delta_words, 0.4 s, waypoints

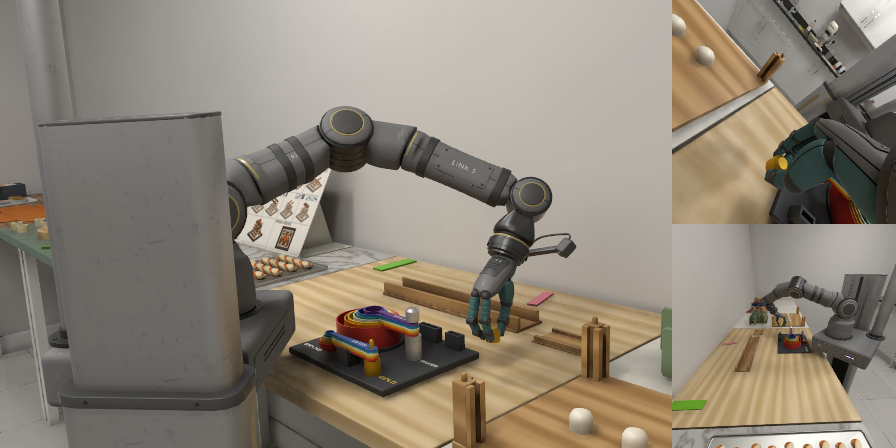R 219 376 1010, 0 100 0, -80 0 -60, 15, tips 14 24 104, 18 52 105, 4 52 105. Base. Camera 444, -1 19 98, 100 6 0

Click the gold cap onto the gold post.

R left 138 up 31 near 8 cw 11 tipleft 1 close 15t501509498i499494498m500497499
